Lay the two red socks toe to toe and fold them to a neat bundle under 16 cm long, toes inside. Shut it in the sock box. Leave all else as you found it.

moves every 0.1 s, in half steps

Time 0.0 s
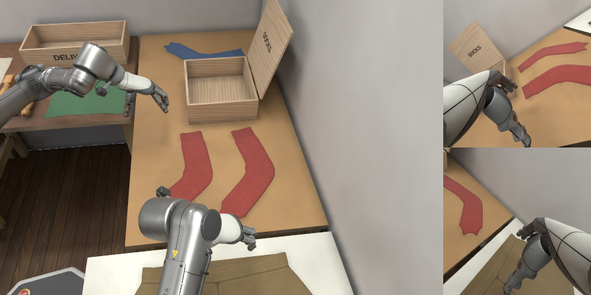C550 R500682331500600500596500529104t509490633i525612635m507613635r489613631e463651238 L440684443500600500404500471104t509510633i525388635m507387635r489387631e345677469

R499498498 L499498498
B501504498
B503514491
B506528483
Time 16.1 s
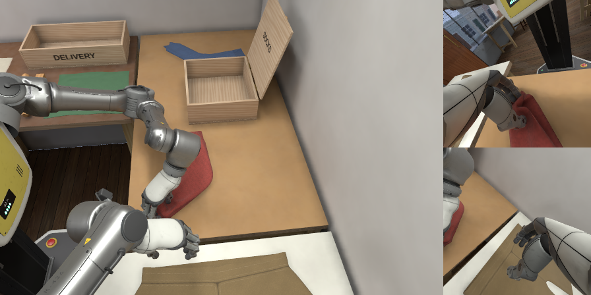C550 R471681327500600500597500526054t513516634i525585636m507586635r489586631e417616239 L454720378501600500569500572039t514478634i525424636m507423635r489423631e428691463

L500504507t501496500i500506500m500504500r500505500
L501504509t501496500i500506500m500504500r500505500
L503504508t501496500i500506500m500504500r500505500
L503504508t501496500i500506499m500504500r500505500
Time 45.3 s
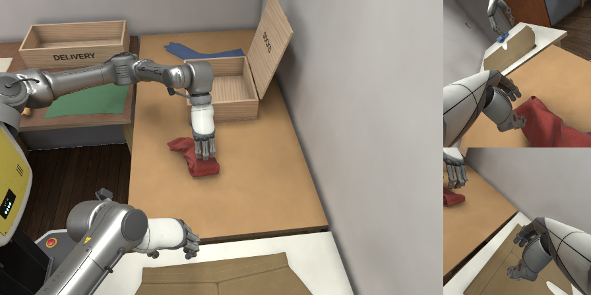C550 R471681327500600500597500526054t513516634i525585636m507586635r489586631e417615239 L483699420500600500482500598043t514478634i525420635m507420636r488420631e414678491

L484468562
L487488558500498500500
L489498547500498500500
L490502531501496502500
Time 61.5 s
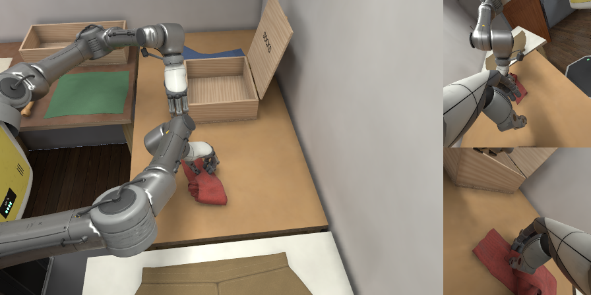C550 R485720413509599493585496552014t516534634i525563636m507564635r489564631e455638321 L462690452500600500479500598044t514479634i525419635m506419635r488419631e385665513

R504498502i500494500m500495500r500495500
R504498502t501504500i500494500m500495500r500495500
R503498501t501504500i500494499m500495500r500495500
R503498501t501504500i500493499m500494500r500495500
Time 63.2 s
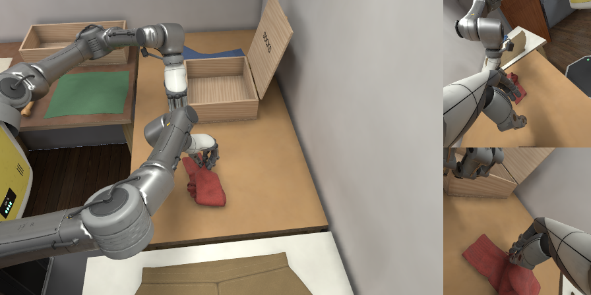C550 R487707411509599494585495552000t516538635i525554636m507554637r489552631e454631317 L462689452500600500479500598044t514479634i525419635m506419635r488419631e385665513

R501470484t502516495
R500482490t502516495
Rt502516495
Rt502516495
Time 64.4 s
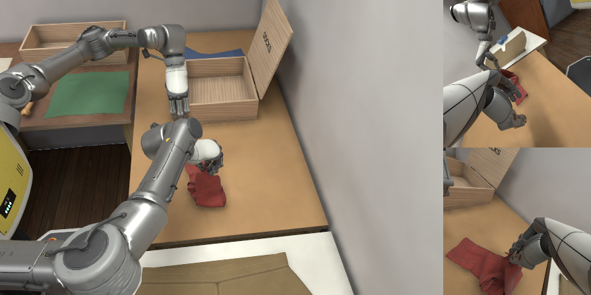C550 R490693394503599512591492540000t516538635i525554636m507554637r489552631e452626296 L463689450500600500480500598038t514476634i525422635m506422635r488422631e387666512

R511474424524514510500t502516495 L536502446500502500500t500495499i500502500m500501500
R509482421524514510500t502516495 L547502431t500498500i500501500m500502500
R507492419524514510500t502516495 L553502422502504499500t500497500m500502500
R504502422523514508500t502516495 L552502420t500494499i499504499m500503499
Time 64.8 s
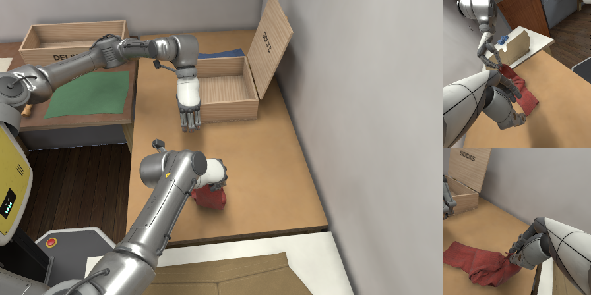C550 R492690379499596529595492529000t516538635i525554636m507554637r489552631e448629275 L474690435499600500482500598034t515473634i525424635m506424635r488424631e401669504

R503514423523514508500t502516495e468526415 L552504418499504498500t500501500i500501500m500501500
R501522424524514510500t502515495e467528423 L551506419
R499532425524514510500t502515495 L550510417501502497500
R497538432526514509500t502515495 L548510418501502497500
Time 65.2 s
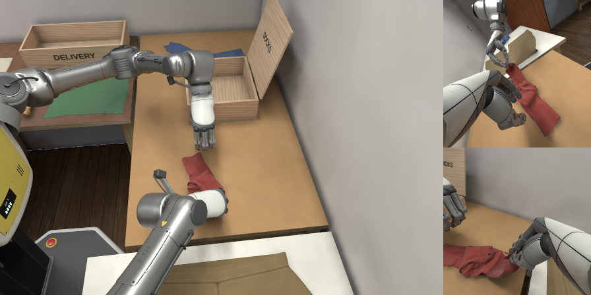C550 R493695364497589546598495517000t516539635i525554636m507554637r489552631e440635258 L485693418499600500484500599034t515474634i525425635m506425635r488424631e416671492

R496542442526516509500t502515495 L543510424501504497500
R496540452523516508500t502515495 L537510433
R495532465523514508500t502515495 L530510445499502498500
R494524477522512507500t502515495 L523508455499502498500
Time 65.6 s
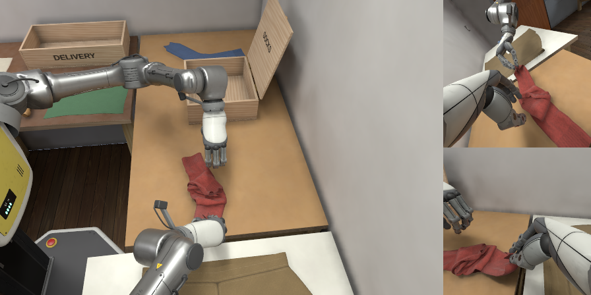C550 R492703355497579561600499506000t517539635i525554636m507554637r489552631e433643246 L493695404499600500486500599034t514474634i525425635m506425635r488424631e426672479

R496512491513508505500t502515496 L516504467
R498502497t502515496 L511502478499502498500
R498498501t502515495 L506500491499502498500
Rt502515495
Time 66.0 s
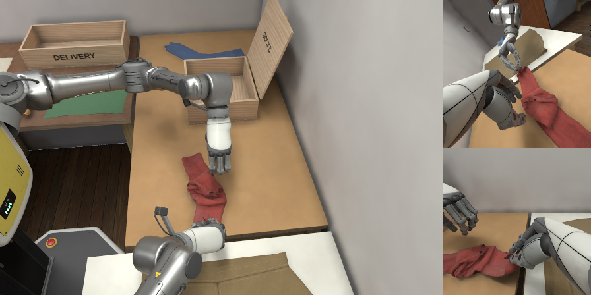C550 R492704354498576564600500503000t517539635i525554636m507554637r489552631e431646244 L495696400500600500487500599034t514474634i525425635m506425635r488424631e429672474

Rt502515495
Rt502515496
Rt502515496
Rt502515495
R497498502t502515495 L497498502
R498498504t502515495m499493497 L498498504
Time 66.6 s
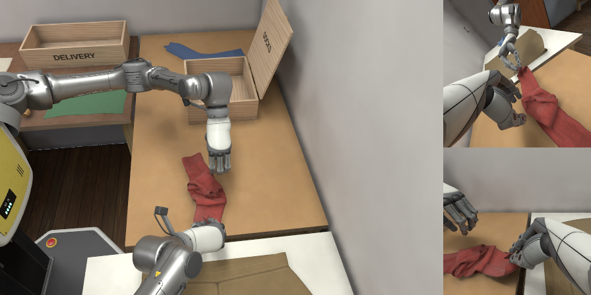C550 R492704354497577564600500503000t517539635i525554636m507554637r489552631e432646244 L495696400500600500488500599034t514474634i525425635m506425635r488424631e429673475

R498498504t502515495i498491496
Rt502515495
Rt502515495
Rt502515496i497491497
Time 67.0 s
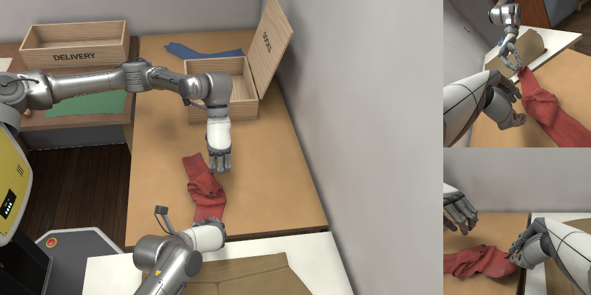C550 R492704355497577564600500503000t517539635i526554635m506554637r489552631e432646245 L496696400500600500488500599034t514474634i525425635m506425635r488424631e429672475

Rt502515496 L495504496502492499500t500497500i500503500m500503500r500503500
Rt502515496 L493510490503476501500t500496500i500502500m500501500
Rt502516495 L491518484504466502500t500499500i500501500m500501500r500501500
Rt502516495 L490524478505464504500t500499500i500501500m500501500r500501500
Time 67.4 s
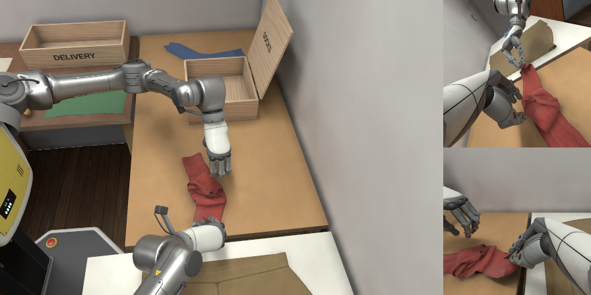C550 R492704355497577564600500504000t517539635i526553636m506554637r489552631e432646245 L495699398499600502470498595030t515472634i525427635m506426635r488426631e428674476

Rt502516495 L490528475507464503500t500495499i499503499m500503499
Rt502516495 L491530477506464501500t500499500i500501500m500501500
Rt502516495 L492532478504464502500
Rt502516495 L492532481504464502500
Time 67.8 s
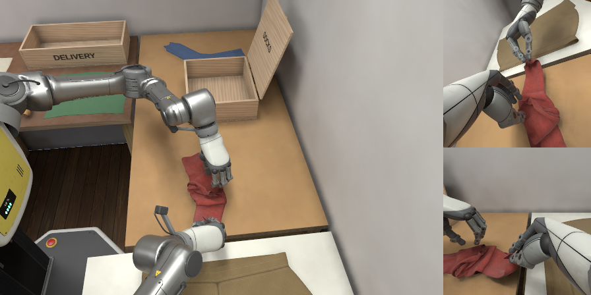C550 R492704355497577564600500503000t517539635i526553636m506554637r489552631e432646245 L493706393495600505445493584027t515470634i525428635m506428635r488427631e427678475

Rt502516495 L491534484506466501500
Rt502516495 L494534487506468501500t500501500
Rt502516495 L494532492503476501500e500516490
Rt502516495 L497528495
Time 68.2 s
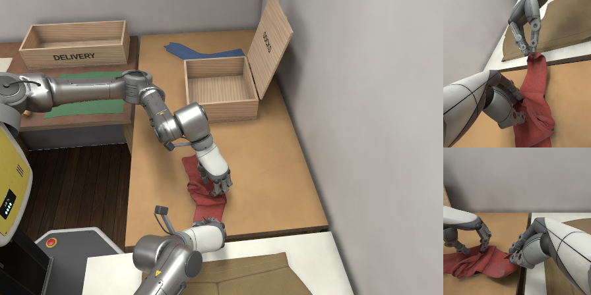C550 R492704355497577564600500504000t517539635i526553636m506554637r489552631e432646245 L492713391493599507430490570028t515471634i525428635m506428635r488427631e427683473

Rt502516495 L497522499502498499500
Rt502516495 L498518501
Rt502516495 L498510501500500500500
Rt502516495
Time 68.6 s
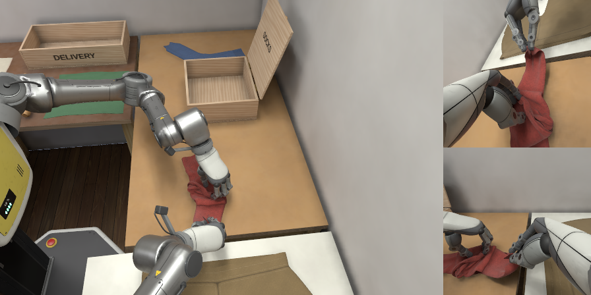C550 R492704355497577564600500503000t517539635i526553636m506554637r489552631e432646245 L492716391493599508430489570028t515471634i525428635m506428635r488427631e426685473

Rt502516495
Rt502516495 Lt500499500i500502500m500502500r500501500
Rt502516495 Lt501496500i500505500m500505500r500504500
Rt502516495
Rt502516495 Lt501496500i500505500m500505500r500504500
Rt502516495 Lt501497500i500505500m500505500r500504500
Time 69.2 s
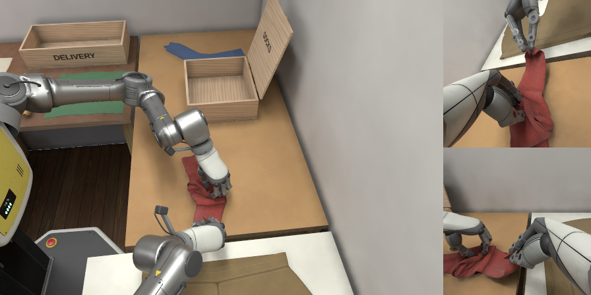C550 R492704355497577564600500503000t517539635i526553636m506554637r489552631e432646245 L492716391493599507430490570019t516467634i525433635m506433635r488431631e426685473

Rt502516495 Lt500497500i500505500m500505500r500504500
Rt502516495 Lt501497500i500505500m500505500r500504500
Rt502516495 Lt501497500i500505500m500505500r500504500
Rt502516495 Lt501497500i500505500m500505500r500504500
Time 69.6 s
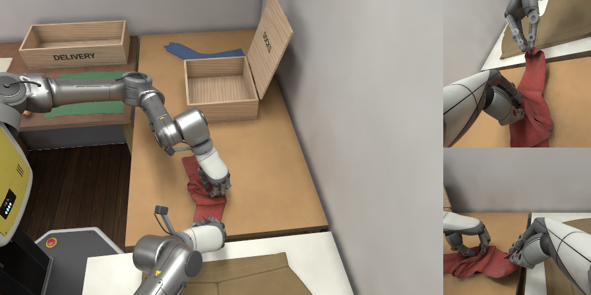C550 R492704355497577564600500503000t517539635i526553636m506554637r489552631e432646245 L492716391493599507430490570009t516464634i525439636m506439635r488436631e426685473

Rt502516495 Lt501497501i500506500m500505500r500504500
Rt502516495 Lt501497501i500506500m500505500r500504500
Rt502516495 Lt501496500i500506499m500505500r500504500
Rt502516495 Lt501494500i499506499m500506500r500505500
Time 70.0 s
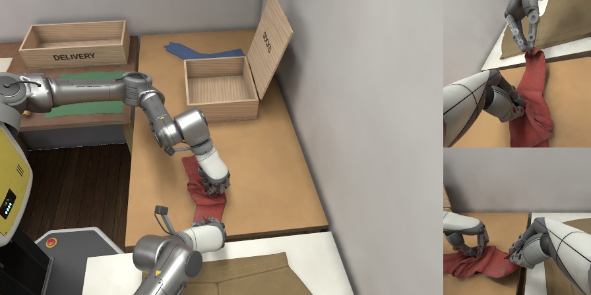C550 R492704355497577564600500503000t517539635i526553636m506554637r489552631e432646245 L492716391493599508430490570000t517460635i525445636m506445636r488441631e426685473

Rt502516495 Lt501494500r500505500
Rt502516495 Lt501494500r500505500
Rt502516495 Lt502491499r500505500
Rt502516495 Lt501492498i499503499m500501499r500503500
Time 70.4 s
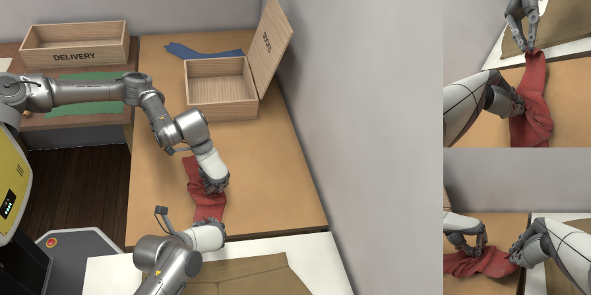C550 R492704355497577564600500503000t517539635i526553636m506554637r489552631e432646245 L492716391493599508430490570000t517458636i525447635m507449636r488447631e426685473

Rt502516495 Lt502488496i499506498m500503498
Rt502516495 Lt502484494i498509496m500504497
Rt502516495 Lt502484495
Rt502516495 Lt502484494
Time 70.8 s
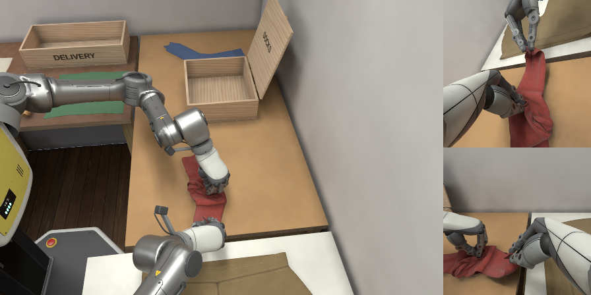C550 R492704355498577564600500503000t517539635i526553636m506554637r489552631e432646245 L492716391492599507430489570000t517455635i527446636m507449635r488449631e426685473

Rt502516495 Lt502486495
Rt502516495 Lt501487495
Rt502516495 Lt501487496
Rt502516495 Lt501487496
Rt502516495 Lt501486496
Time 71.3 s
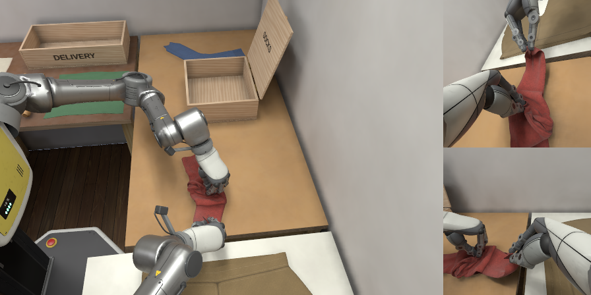C550 R492704355497577564600500503000t517539635i526553636m506554637r489552631e432646245 L492716391493599508430489570000t518455635i527446636m507449635r488449631e426685473

Rt502516495 L497494502t501486495
Rt502516495 L496480505499504498500t501487495
Rt502516495 L491464508498508497500t501487495
Rt502516495 L486456515496510498500t501487495
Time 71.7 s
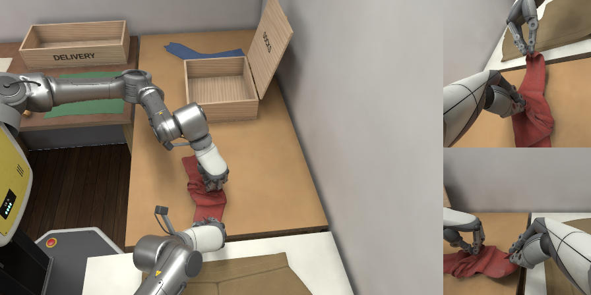C550 R492704355497577564600500504000t517539635i526553636m506554637r489552631e432646245 L491711392494600507432491573000t518455635i527446636m507449635r488449631e426683474

Rt502516495 L480454521496510498500t501487495m499503499
Rt502516495 L479454526496510498500t501486495
Rt502516495 L479460529499510498500t501486495i496509497
Rt502516495 L481468528499508498500t501486496
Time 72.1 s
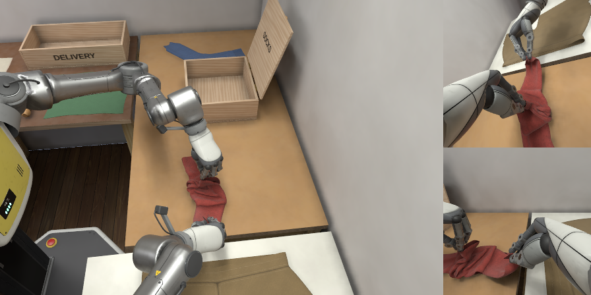C550 R492704355497577564600500504000t517539635i526553636m506554637r489552631e432646245 L487703397497600506438494578000t518454635i526445636m506450635r488449631e423679480

Rt502516495 L483476521497508499500t501486495
Rt502516495 L488488511t501487495i497510496
Rt502516495 Lt501487495
Rt502516495 Lt501487495
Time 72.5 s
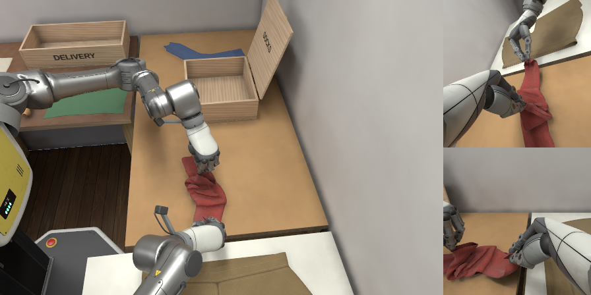C550 R492704355497577564600500503000t517539635i526553636m506554637r489552631e432646245 L486701399497600504440495580000t518454635i526447635m506450635r488449631e421677483

Rt502516495 L500498500t501488496
Rt502516495 Lt501488496
Rt502516495 Lt501488496
Rt502516495 Lt501488496
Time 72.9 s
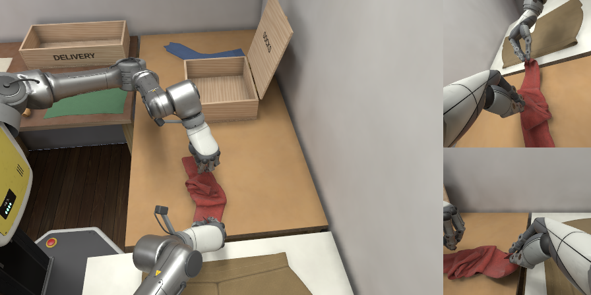C550 R492704355497577564600500504000t517539635i526553636m506554637r489552631e432646245 L486701399497600504440494580000t518454635i526447635m506450635r488449631e422677483

Rt502516495 Lt501487495
Rt502516495 L493498507499502498500t501487495
Rt502516495 L484496523498506497500t500500499i499499500m500496500r500496500
Rt502516495 L477496538496510498500
